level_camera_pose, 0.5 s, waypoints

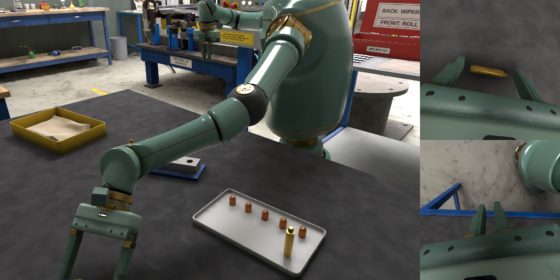R -16 292 1444, -1 100 0, 88 1 -48, 16. L -210 459 394, -20 69 -70, -96 0 28, 92. Base. Camera 486, 0 44 90, 100 0 0
R496573611499600500588501452016 L447615349480569430404500528092 B500500500

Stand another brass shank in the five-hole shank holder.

L447617348
